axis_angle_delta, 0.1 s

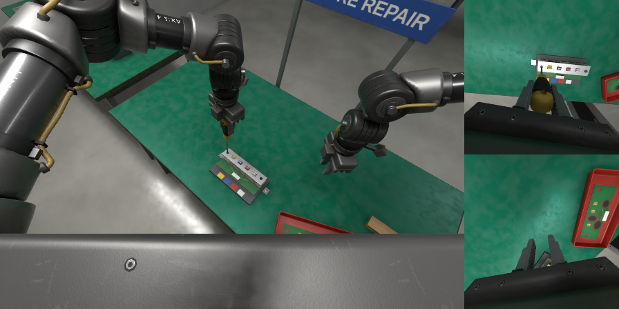R 396 -299 963, 0 0 -100, -100 0 0, 26. L 519 17 1010, 0 0 -100, -76 -65 0, 32. Base. Head 0 60. Camera 117 0 1527, 50 0 -87, 0 -100 0

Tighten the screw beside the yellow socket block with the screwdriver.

right position: 0.0 0.0 0.0
left position: 0.0 0.1 0.1; rotation: 0.00 -0.02 1.00 29.0; gripper: 0.0
base: 0.0 0.0 0.0
